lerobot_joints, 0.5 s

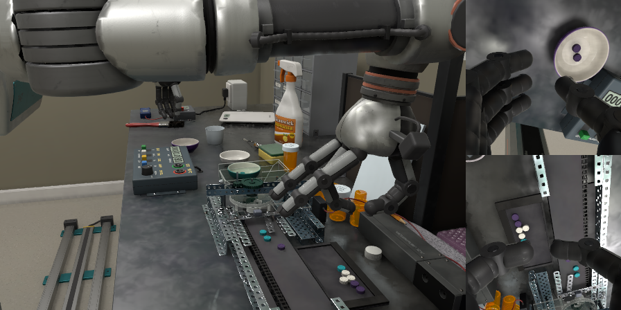R joints 92 53 -89 50 -90 99 2, 619 -524 151, -13 1 -99, -99 9 13, 13, tips 0 -17 128, 23 103 129, 0 13 130, -23 103 129. L joints 106 70 -114 115 -85 68 -23, 452 309 109, 9 -19 -98, 41 -89 21, 20, tips 0 20 145, 23 -18 147, 0 -18 147, -23 -18 147. Torso joints 605. Camera 366 -923 381, 21 92 -32, 98 -22 0
{"right_j1.pos": 91.6, "right_j2.pos": 53.4, "right_j3.pos": -89.4, "right_j4.pos": 50.1, "right_j5.pos": -90.2, "right_j6.pos": 99.4, "right_j7.pos": 2.1, "right_grip.pos": 10, "right_thumb_x.pos": 0.0, "right_thumb_y.pos": -17.2, "right_thumb_z.pos": 128.3, "right_index_x.pos": 23.0, "right_index_y.pos": 102.6, "right_index_z.pos": 128.9, "right_middle_x.pos": 0.0, "right_middle_y.pos": 13.2, "right_middle_z.pos": 129.9, "right_ring_x.pos": -23.0, "right_ring_y.pos": 102.6, "right_ring_z.pos": 128.9, "left_j1.pos": 105.6, "left_j2.pos": 70.3, "left_j3.pos": -113.9, "left_j4.pos": 115.4, "left_j5.pos": -84.7, "left_j6.pos": 68.4, "left_j7.pos": -22.7, "left_grip.pos": 16, "left_thumb_x.pos": 0.0, "left_thumb_y.pos": 19.8, "left_thumb_z.pos": 145.0, "left_index_x.pos": 23.0, "left_index_y.pos": -18.1, "left_index_z.pos": 146.8, "left_middle_x.pos": 0.0, "left_middle_y.pos": -17.9, "left_middle_z.pos": 146.8, "left_ring_x.pos": -23.0, "left_ring_y.pos": -17.9, "left_ring_z.pos": 146.8, "t1.pos": 605.4}

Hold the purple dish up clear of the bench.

{"right_j1.pos": 91.5, "right_j2.pos": 53.5, "right_j3.pos": -89.4, "right_j4.pos": 50.3, "right_j5.pos": -90.2, "right_j6.pos": 99.4, "right_j7.pos": 2.3, "right_grip.pos": 10, "right_thumb_x.pos": 0.0, "right_thumb_y.pos": -17.1, "right_thumb_z.pos": 128.2, "right_index_x.pos": 23.0, "right_index_y.pos": 103.1, "right_index_z.pos": 128.7, "right_middle_x.pos": 0.0, "right_middle_y.pos": 14.5, "right_middle_z.pos": 130.5, "right_ring_x.pos": -23.0, "right_ring_y.pos": 103.1, "right_ring_z.pos": 128.6, "left_j1.pos": 97.4, "left_j2.pos": 63.6, "left_j3.pos": -116.2, "left_j4.pos": 113.2, "left_j5.pos": -91.5, "left_j6.pos": 59.3, "left_j7.pos": -16.8, "left_grip.pos": 16, "left_thumb_x.pos": 0.0, "left_thumb_y.pos": 19.7, "left_thumb_z.pos": 144.4, "left_index_x.pos": 23.0, "left_index_y.pos": -18.0, "left_index_z.pos": 146.9, "left_middle_x.pos": 0.0, "left_middle_y.pos": -17.7, "left_middle_z.pos": 146.9, "left_ring_x.pos": -23.0, "left_ring_y.pos": -17.7, "left_ring_z.pos": 146.9, "t1.pos": 605.8}
